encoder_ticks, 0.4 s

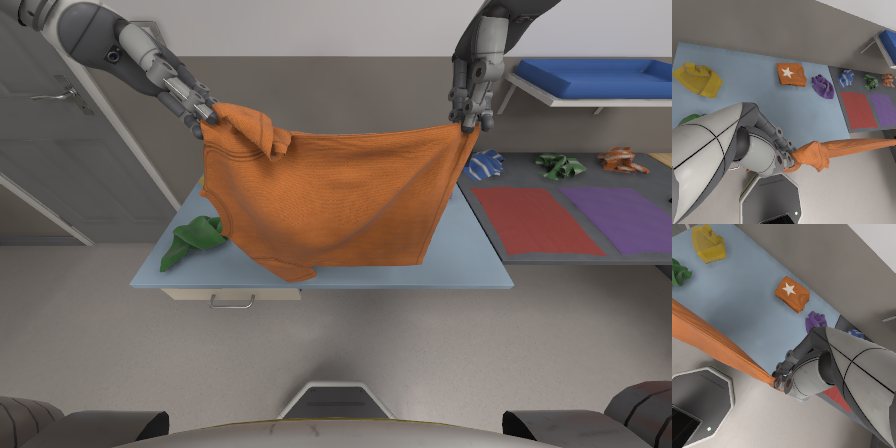R joints 110 72 -69 104 -66 102 -121, 437 -178 1206, -47 0 -88, 88 0 -47, 0, tips 18 47 134, 26 56 136, 5 54 135, -11 51 131. L joints 90 92 -47 130 132 -70 94, 437 166 1215, -40 -71 -58, -83 0 56, 0, tips 17 -43 135, 27 -55 136, 4 -53 135, -11 -51 132. Torso joints 643. Base. Head 0 48. Camera 133 0 1339, 67 0 -74, 0 -100 0
3295,2873,1261,3230,1298,3213,676,0,18,47,134,26,56,136,5,54,135,-11,51,131,3075,3098,1512,3525,3552,1254,3114,0,17,-43,135,27,-55,136,4,-53,135,-11,-51,132,643,0,0,2048,2047,2594

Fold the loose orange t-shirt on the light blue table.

3295,2872,1261,3230,1298,3213,676,0,23,85,111,18,30,123,6,42,128,-11,51,132,3075,3098,1513,3525,3552,1254,3114,0,23,-85,111,18,-30,123,5,-42,129,-11,-52,132,643,0,0,2048,2048,2594
